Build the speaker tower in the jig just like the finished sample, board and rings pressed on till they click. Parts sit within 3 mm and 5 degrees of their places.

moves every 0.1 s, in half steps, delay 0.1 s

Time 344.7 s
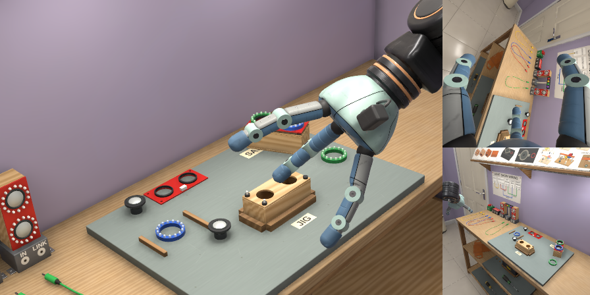C529 R509604414423559476446459574142t500418647i571541647m429541647e574566344

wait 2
R500502500
Re502488501
Re504480501
Re506474502
Re505474503
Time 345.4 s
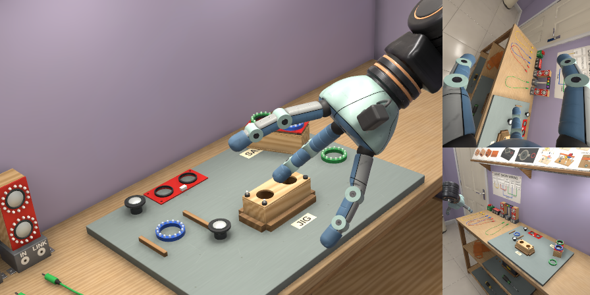C529 R509604414423559476446459574142t500418647i571541647m429541647e574564344

Re505470503
Re505466503
Re504464505
R500502500e503462507
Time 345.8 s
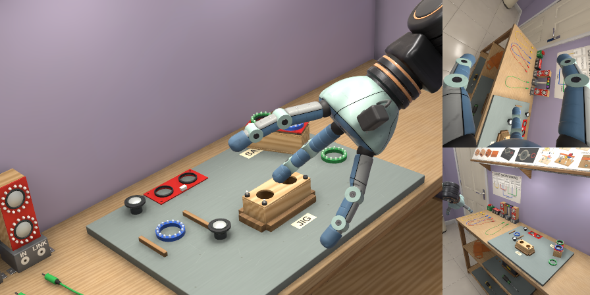C529 R509605414423559476446459574142t500418647i571541647m429541647e575558345

Re502462508
Re502460508
Re500458510
Re500458510
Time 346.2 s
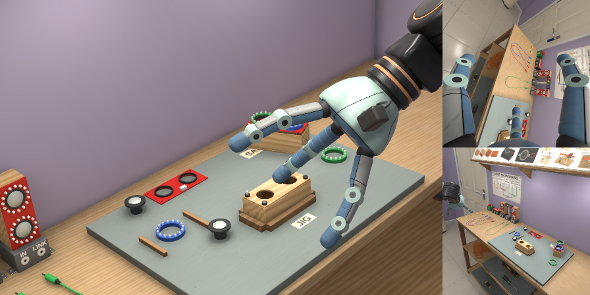C529 R509605414423559476446459574142t500418647i571541647m429541647e576549346

Re499458512
Re498456513
Re499454516
Re499456516
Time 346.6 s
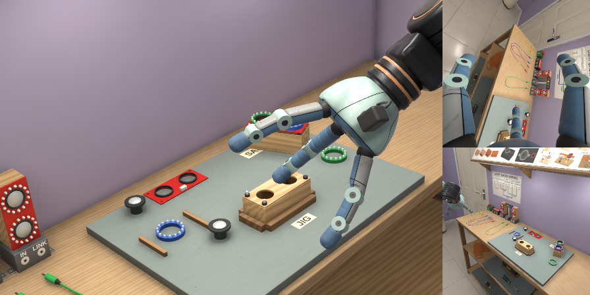C529 R509605414423559476446459574142t500418647i571541647m429541647e575540349

Re499462516
Re498468513
R500498500e499474512
Re499480509
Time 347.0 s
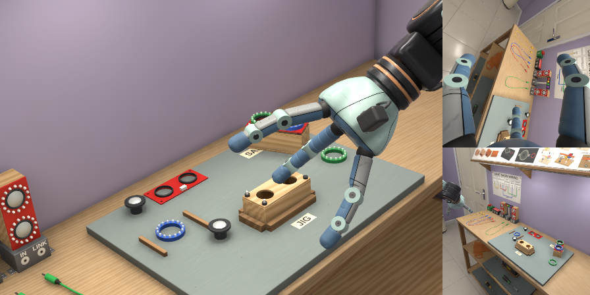C529 R509605414423559476446459574142t500418647i571541647m429541647e575531353

hold
Re499492504
hold
hold
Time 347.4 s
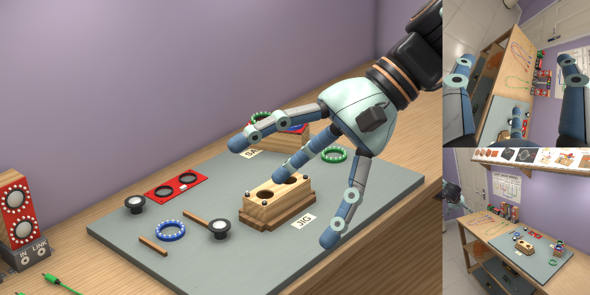C529 R509605414423559476446460574142t500418647i571541647m429541647e575528354

hold
hold
hold
hold
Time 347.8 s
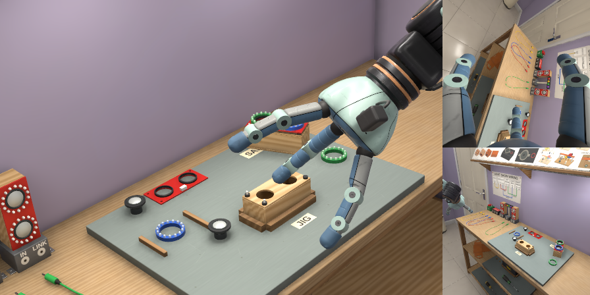C529 R509605414423559476446459574142t500418647i571541647m429541647e575528354

B503497497
B508491491
R499500504 B513485485
B517480481
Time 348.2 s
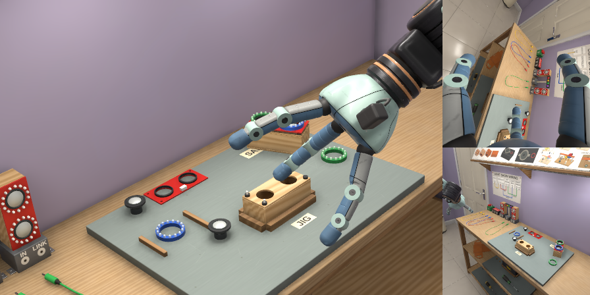C529 R510604416423559477447459574142t500418647i571541647m429541647e574528356

B520476477
B523473473
B527469469
B529466467
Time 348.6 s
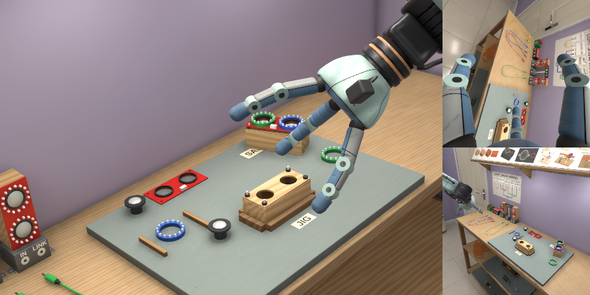C529 R510604434421559483452459578142t500418647i571541647m429541647e571528369

B529464466
B530463464
B531463463
B531463464
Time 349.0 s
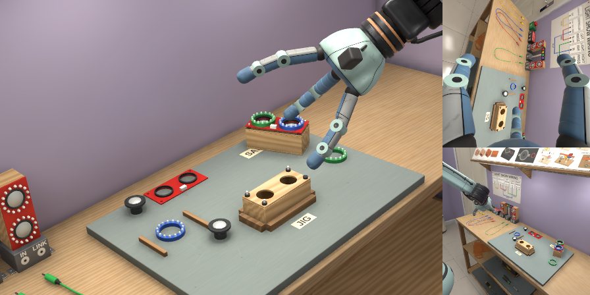C529 R514605461420559491461459582142t500418647i571541647m429541647e567528390

B529466467
B527468468
B524471471
B522474474
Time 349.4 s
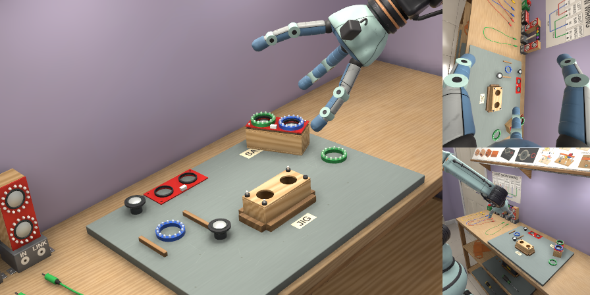C529 R520605487419559499470460586142t500418647i571541647m429541647e566528410

B518479479
B514484484
B509489489
B505494494
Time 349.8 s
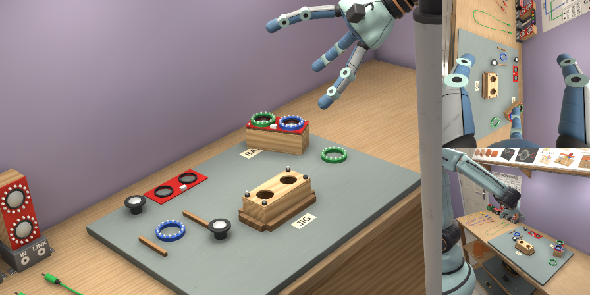C529 R526605503419559505475460588142t500418647i571541647m429541647e566528423

hold
hold
hold
hold
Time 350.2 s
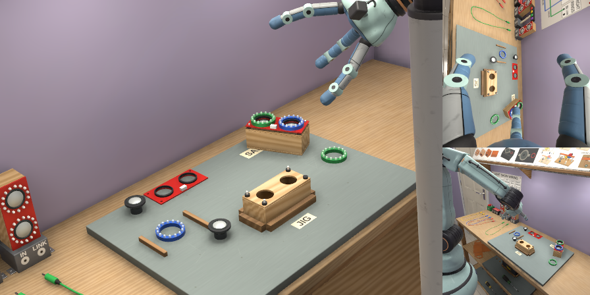C529 R527605505419559506476459588142t500418647i571541647m429541647e566528425

hold
hold
hold
R489514498506502487500t500505500i495497500m505497500
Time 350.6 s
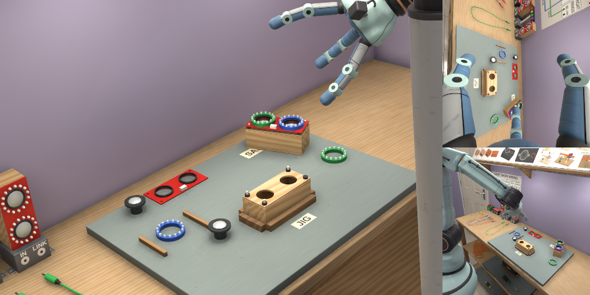C529 R527605505419559506476459588142t500418647i571541647m429541647e566528425

R479526498512506475500t500512500i490494500m510494500
R475532498515508471500i490494500m510494500
R475534498514508469500t500510499i491495499m509495499
R474534499514506469500t500506500i491495500m509495500
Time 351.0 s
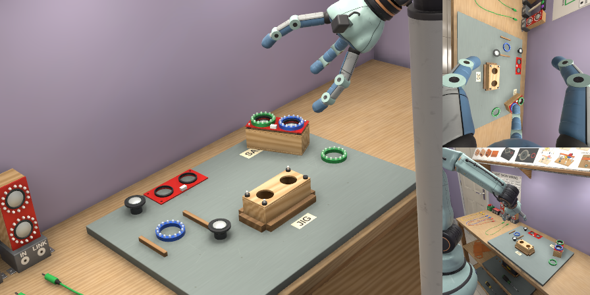C529 R523610505429570513473457586127t500428647i562536647m438536647e567528419

R474536499516506470500t500505500i490495500m510495500
R471540500517506468500t500505500i490494500m510494500
R468544497516506470500t500507500i490494500m510494500
R462554498516506470500t500508500i490494500m510494500
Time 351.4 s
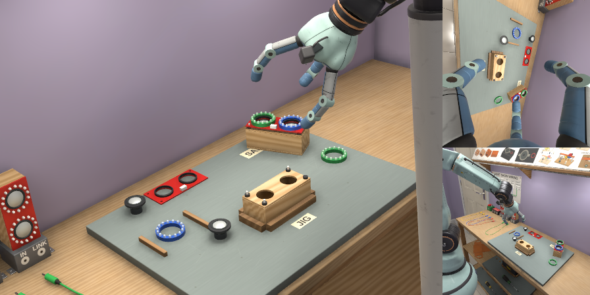C529 R518619505449582524466454582106t500436647i551530647m449530647e570527416

R457560500516504472500t500508500i490494500m510494500
R450570499515500479500t500508500i490494500m510494500
R445582499508498484500t500508500i490494500m510494500
R442588499502496489500t500509500i489494500m511494500
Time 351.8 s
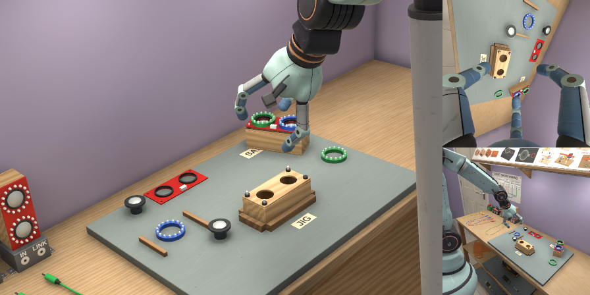C529 R510632505467587536458453577082t500445647i540523647m460523647e569527424

R444588501497494491500t500510500i491495500m509495500
R448586501487494487500t500512500i495497500m505497500
R450582502481496482500t500512500i497498500m503498500
R452576503476496479500t500505500
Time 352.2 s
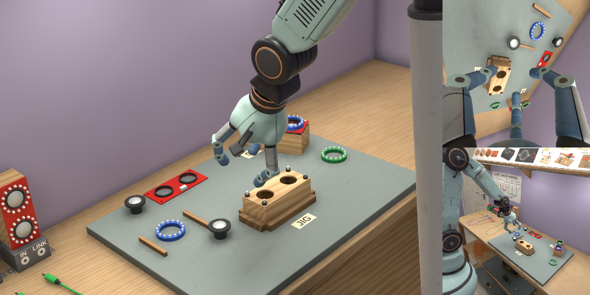C529 R497651505474591532451459577058t500457647i529517647m471517647e555531441

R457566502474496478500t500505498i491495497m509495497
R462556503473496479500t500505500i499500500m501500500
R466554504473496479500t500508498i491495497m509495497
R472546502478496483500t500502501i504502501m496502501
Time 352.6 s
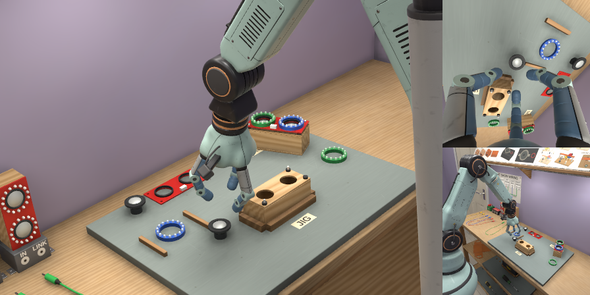C529 R488666506490599513443484581044t500465646i524514645m476514645e538542456

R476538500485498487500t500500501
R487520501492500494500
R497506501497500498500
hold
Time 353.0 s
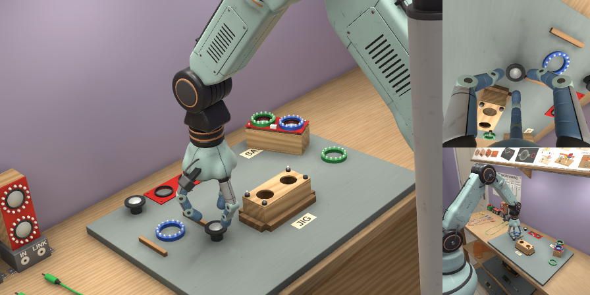C529 R483674506500600500441500581047t500468647i527515646m473515646e529550464

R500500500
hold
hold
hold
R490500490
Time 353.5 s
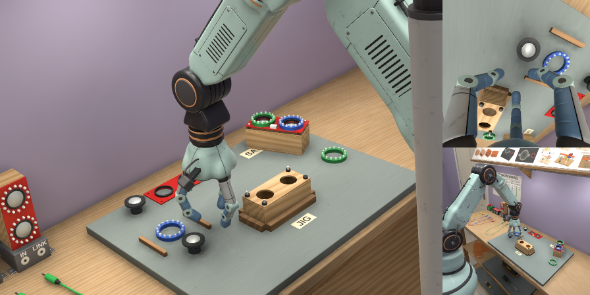C529 R483674506500600500441500581048t500468647i528516646m472516646e529551464

R476500479
R465498469
R462498464
R465500469499500502500
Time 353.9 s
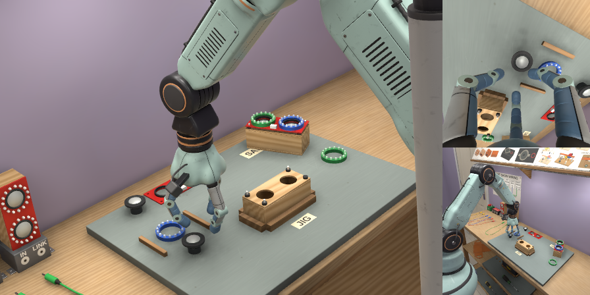C529 R478674501500600500441500581048t500468647i528516646m472516646e526551462

R476500479
R486500488
hold
hold
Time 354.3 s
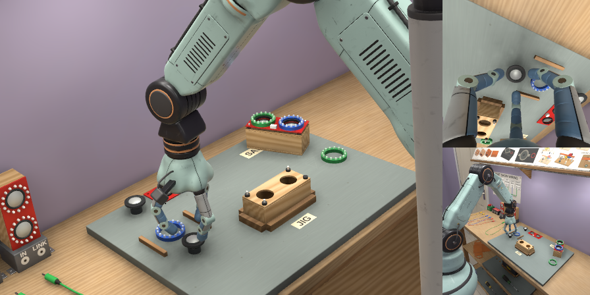C529 R473674497500600500441500581048t500468647i528516646m472516646e524551460

hold
hold
R503518499
R503534499
R500534500
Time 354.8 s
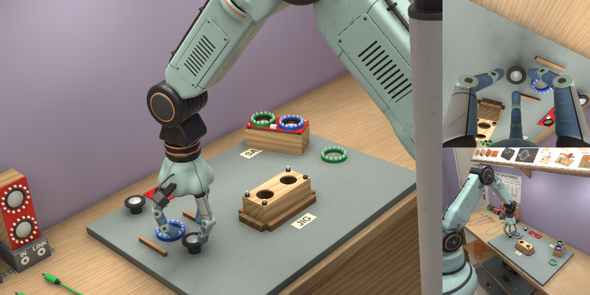C529 R474677496500600500441500581048t500468647i528516646m472516646e524552460

R500522500
R501512498
hold
R500500500
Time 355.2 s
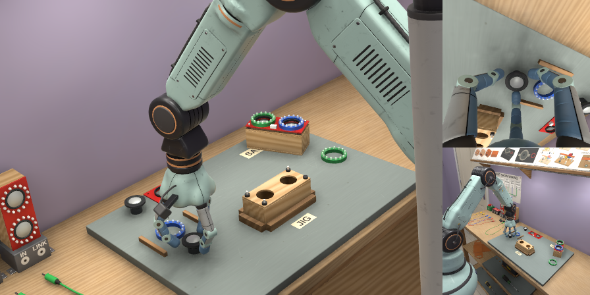C529 R473681496500600500441500581048t500468647i528516646m472516646e521555462

Rt500506499i496498500m504498500
hold
Rt500506500i496498500m504498500
Rt500504500i496498500m504498500
Rt500501500i498499500m502499500
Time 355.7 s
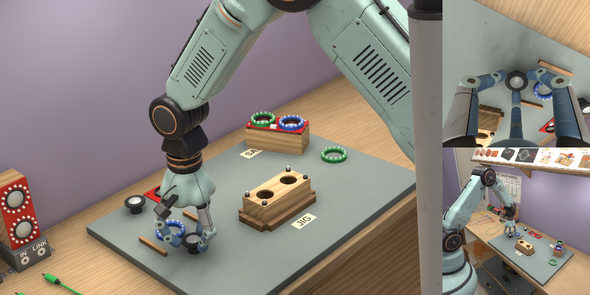C529 R473681496500600500441500581040t500473647i525514647m475514647e521555462

Rt500503498i494497498m506497498
hold
Rt500505499i493496498m507496498
Rt500505499
hold
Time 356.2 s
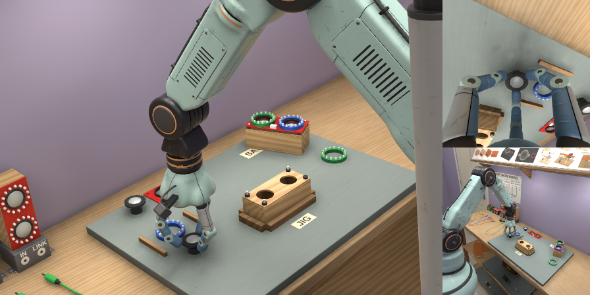C529 R473681496500600500441500581038t500474646i524514647m476514646e521555462

hold
R502482501501498498500
R507464505501494498500
R524448519500488500500
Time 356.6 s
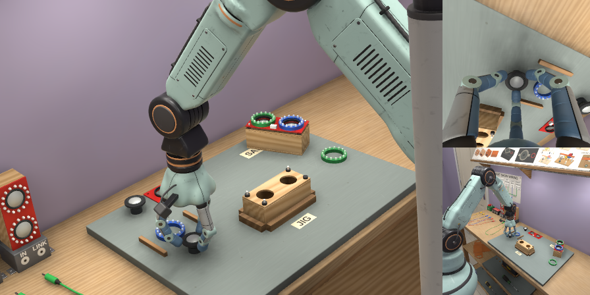C529 R474679497500600500441500580038t500474646i524514647m476513647e522554461

R545442533498480499500
R560446543498474499500
R570454550500472500500
R573462552500470500500
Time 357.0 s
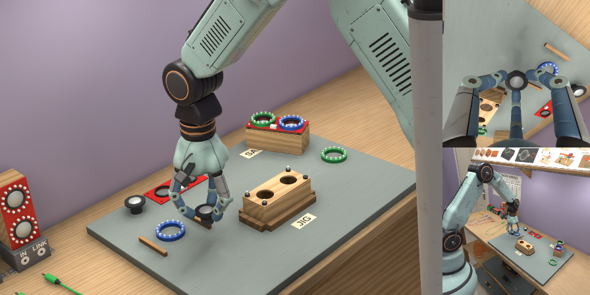C529 R482668503500600500430500571038t500474646i524514647m476513647e531547460

R573470552501470498500
R573482552501474498500
R569492552501478498500
R550510537501484498500
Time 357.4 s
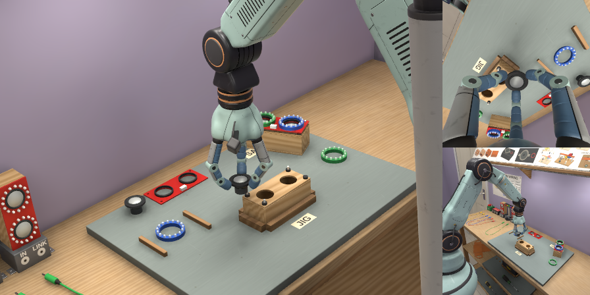C529 R498661514499600500416500554038t500474646i524514647m476513647e540543462

R525522520501490498500
R510518507
hold
R500500500
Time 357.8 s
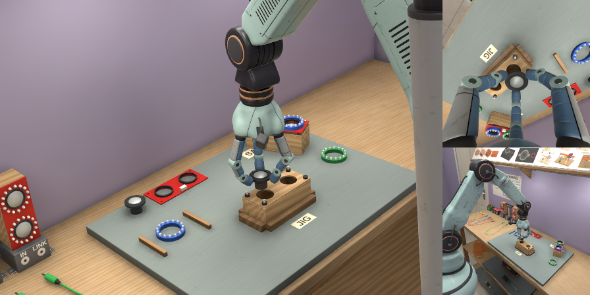C529 R505664520500600500412500547038t500474646i524514647m476513647e542544465

hold
hold
R506504499
R508510498
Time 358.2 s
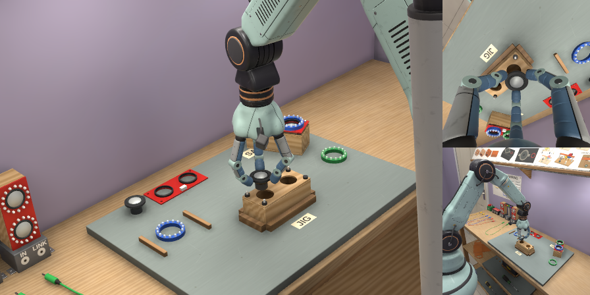C529 R506664520500600500412500547038t500474646i524514647m476513647e542545465

R508510498
R506508499
R503514499
R501522498
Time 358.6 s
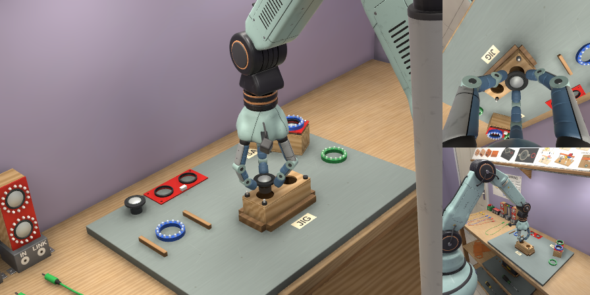C529 R507666519500600500412500547038t500474646i524514647m476513647e542545466

R500524500
R500520500
R500516500
R500512500t500503499i495497498m505498498
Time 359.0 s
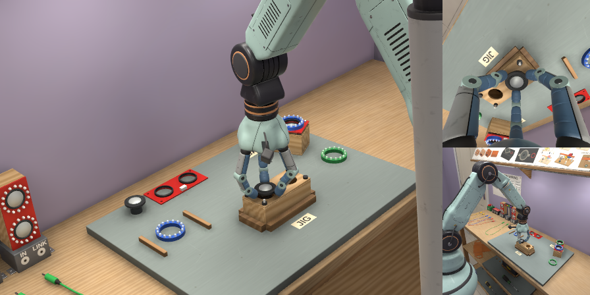C529 R507671519500600500412500547038t500474646i524514647m476513647e540547468

R500508500t500501500i498499500m502499500
Rt500499500i501501500m499501500
Rt500497500i503502500m497502500
Rt500496500i504502500m496502500
Rm497502500
